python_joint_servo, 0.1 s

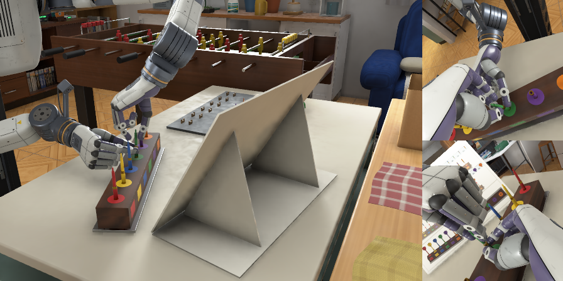R joints -6 -1 -54 107 -64 -48 138, 439 128 73, 62 73 -28, 76 -65 0, 0, tips 15 37 124, 16 55 126, 6 45 65, -10 42 57, -22 41 52. L joints 95 40 -112 97 129 -69 -95, 443 134 108, 2 2 -100, 74 68 3, 4, tips 15 -33 124, 16 -61 125, 6 -43 74, -10 -41 66, -21 -39 59. Torso joints 654. Base. Camera 1098 -397 448, -58 71 -40, 78 63 0
right.servo_j([-0.112, -0.024, -0.937, 1.862, -1.121, -0.838, 2.404])
right.gripper.move(0.000)
right.move_thumb(0.015, 0.037, 0.124)
right.move_index(0.016, 0.055, 0.126)
right.move_middle(0.006, 0.045, 0.065)
right.move_ring(-0.010, 0.042, 0.057)
right.move_little(-0.022, 0.041, 0.052)
left.servo_j([1.656, 0.703, -1.955, 1.699, 2.256, -1.212, -1.650])
left.gripper.move(0.004)
left.move_thumb(0.015, -0.033, 0.124)
left.move_index(0.016, -0.061, 0.125)
left.move_middle(0.006, -0.043, 0.074)
left.move_ring(-0.010, -0.041, 0.066)
left.move_little(-0.021, -0.039, 0.059)
torso.move(0.654)
base.move(0.000, 0.000, 0.000)

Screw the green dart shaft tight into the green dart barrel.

right.servo_j([-0.111, -0.026, -0.937, 1.861, -1.121, -0.840, 2.403])
right.move_thumb(0.016, 0.043, 0.122)
right.move_index(0.017, 0.049, 0.123)
right.move_middle(0.006, 0.044, 0.065)
right.move_ring(-0.010, 0.042, 0.058)
right.move_little(-0.021, 0.040, 0.053)
left.servo_j([1.694, 0.847, -2.004, 1.859, 2.177, -0.890, -1.227])
left.move_thumb(0.015, -0.033, 0.125)
left.move_index(0.015, -0.061, 0.125)
